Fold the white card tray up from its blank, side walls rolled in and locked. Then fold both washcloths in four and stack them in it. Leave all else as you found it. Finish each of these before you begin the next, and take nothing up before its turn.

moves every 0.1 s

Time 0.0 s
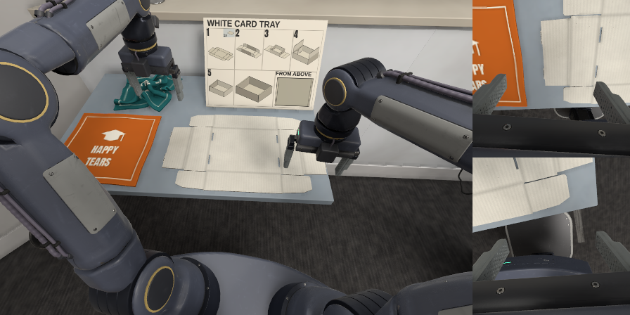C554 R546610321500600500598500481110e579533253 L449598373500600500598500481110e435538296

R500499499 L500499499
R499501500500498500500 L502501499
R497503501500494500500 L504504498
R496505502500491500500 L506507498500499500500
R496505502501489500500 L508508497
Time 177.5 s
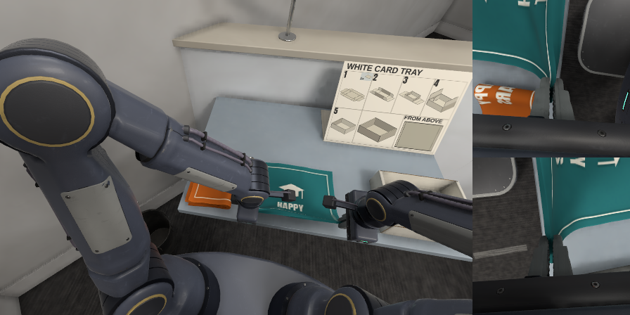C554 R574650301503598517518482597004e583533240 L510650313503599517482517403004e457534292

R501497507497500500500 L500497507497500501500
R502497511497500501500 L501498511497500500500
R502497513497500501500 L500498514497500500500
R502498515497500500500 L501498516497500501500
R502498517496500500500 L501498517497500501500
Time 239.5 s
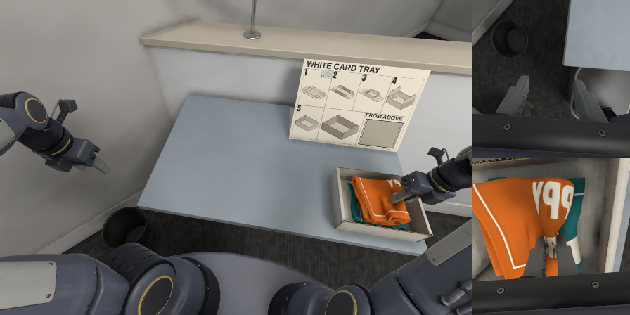C554 R624658321475597505596525484012e599549275 L408623330503599517598500482055e418538247

R506510497500500499500
R505508498500500498500
R503506499
hold
R501501499
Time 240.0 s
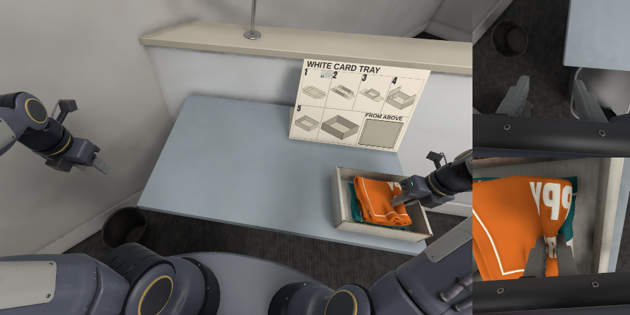C554 R626662321477597505596523484012e600551277 L408623330503599517598500482055e418538247

hold
hold
R503499499499500499510
R505499499499500497518
R507498499499500495500
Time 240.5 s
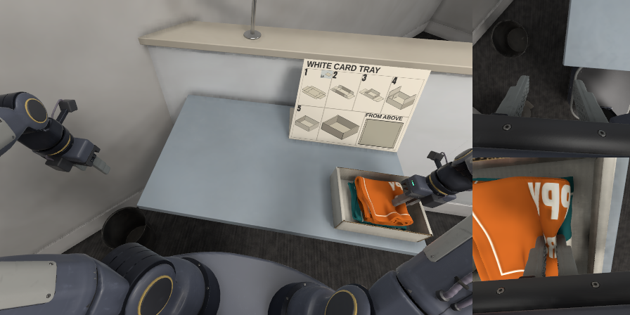C554 R628662321480598504597521484012e600551278 L408623330503599517598500482055e418538247

R507496498499500494528
R504494498499500493500
R501492499499500493520
R499488499499500493500
R498484499499500493504
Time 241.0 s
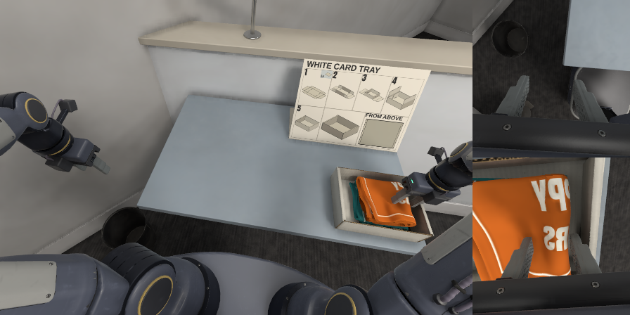C554 R629657320492600502598508484050e596547276 L408623330503599517598500482055e418538247

R495481500499500493500
R494479500499500494500
R494478500499500496500
R494480500
R496487500
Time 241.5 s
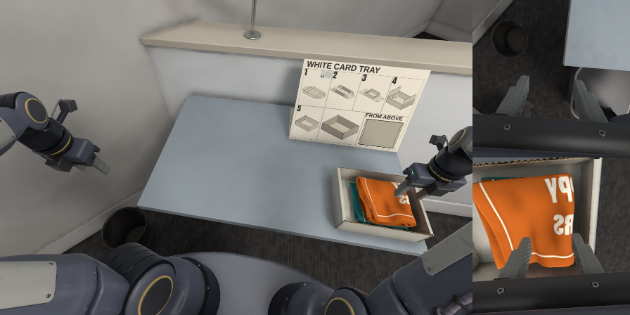C554 R626647321500600500599500484050e589541271 L408623330503599517598500482055e418538247

hold
hold
R500500499
R499499498500500500503
R498495494501500500500
R496491490502500500506
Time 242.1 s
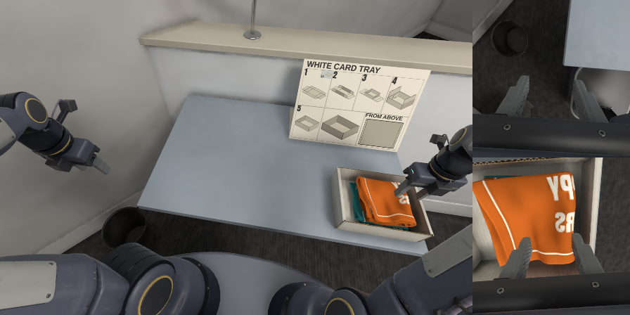C554 R626646320500600501599500484050e588540269 L408623330503599517598500482055e418538247

R495488487503500500500
R494486485503500499505
R493484483503500499500
R492482481503501500504
R492482480503501500500
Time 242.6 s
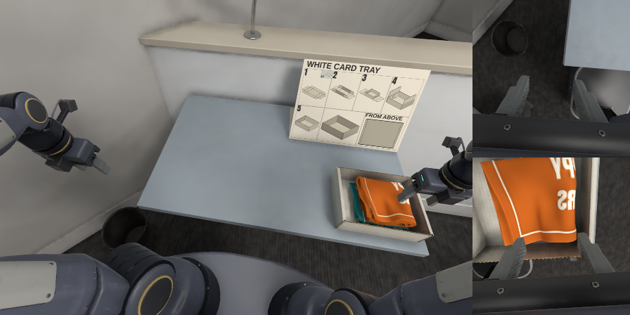C554 R622638312501600506599500483065e586535255 L408623330503599517598500482055e418538247

R492481480503500500505
R491481480503500500500
R491481480503500499504
R492482480503500499500
R493482481503500500504
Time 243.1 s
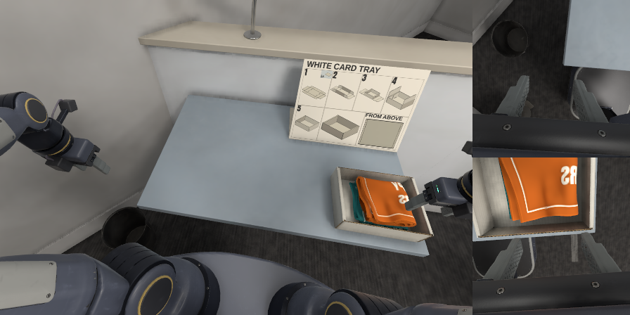C554 R618628302502599512599500483074e582533235 L408623330503599517598500482055e418538248

R493484483503501500500
R493485485503501500500
R494487486502500500500
R496489488
R498494493501500500500
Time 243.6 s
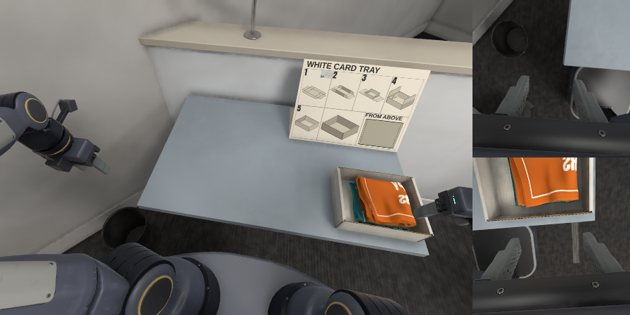C554 R615621294503599517598500482078e579536219 L408623330503599517598500482055e418538248

R499498498501500500503
hold
hold
R500500500
hold
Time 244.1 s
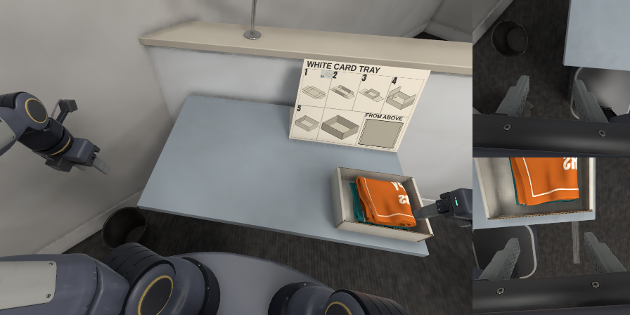C554 R614620293503598518598500482081e578536218 L408623330503599517598500482055e418538248

hold
hold
hold
hold
hold
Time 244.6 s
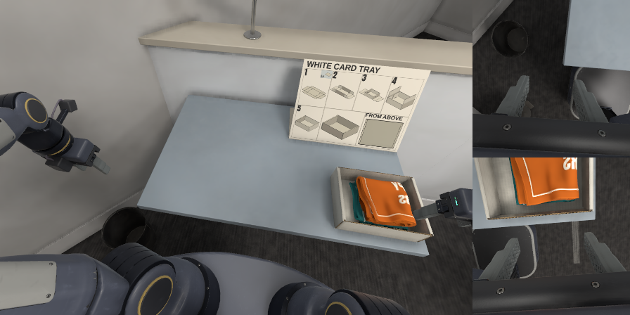C554 R614620294503598518598500482081e578536218 L408623330503599517598500482055e418538248

hold
hold
hold
hold
hold
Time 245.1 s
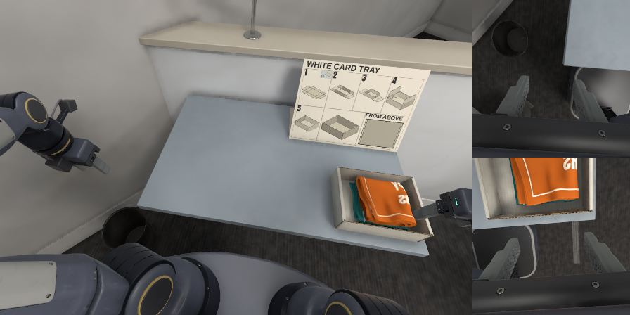C554 R614620294503598518598500482081e578536218 L408623330503599517598500482055e418538248

done
